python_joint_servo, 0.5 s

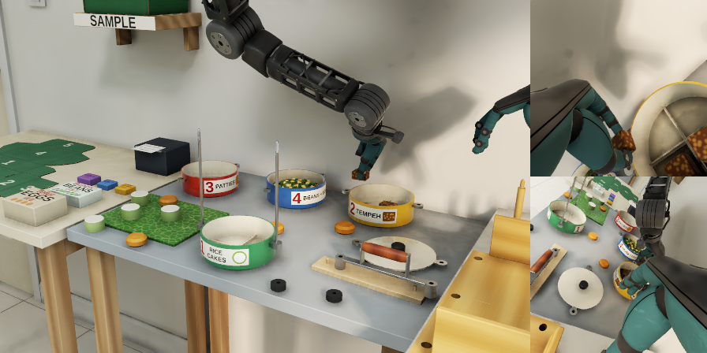R joints -4 76 -34 122 93 -48 -69, 299 -260 1001, 0 0 -100, -1 100 0, 96, tips 15 -12 123, 21 106 124, 4 106 125, -13 107 122. L joints 34 24 -93 93 -5 -92 96, 386 100 861, 1 29 -96, -97 -24 -8, 11, tips 15 -29 124, 15 -67 125, 7 -44 69, -10 -41 60. Torso joints 565. Base. Camera -697 -626 1294, 68 66 -33, 70 -72 0
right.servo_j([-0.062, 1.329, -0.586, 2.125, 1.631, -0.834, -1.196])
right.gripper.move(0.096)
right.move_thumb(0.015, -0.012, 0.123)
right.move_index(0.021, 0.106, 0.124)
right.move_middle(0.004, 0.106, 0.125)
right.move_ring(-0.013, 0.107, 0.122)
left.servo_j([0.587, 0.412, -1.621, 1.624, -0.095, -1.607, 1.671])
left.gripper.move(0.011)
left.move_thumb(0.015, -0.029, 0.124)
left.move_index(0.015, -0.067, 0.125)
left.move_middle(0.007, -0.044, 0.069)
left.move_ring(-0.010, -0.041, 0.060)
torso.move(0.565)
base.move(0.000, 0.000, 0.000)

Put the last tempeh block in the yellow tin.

right.servo_j([-0.062, 1.330, -0.585, 2.126, 1.633, -0.833, -1.197])
left.servo_j([0.609, 0.326, -1.606, 1.478, -0.081, -1.532, 1.643])
left.gripper.move(0.000)
left.move_thumb(0.015, -0.035, 0.123)
left.move_index(0.015, -0.061, 0.124)
left.move_middle(0.007, -0.043, 0.069)
